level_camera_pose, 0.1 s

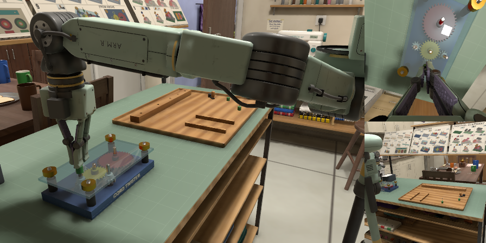R -216 281 525, 0 100 1, 99 0 -15, 3. Base. Camera 384, 0 36 93, 100 0 0
R446570381500600501599500485003 B500500500

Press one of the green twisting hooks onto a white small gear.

R446570381500600501599500485000
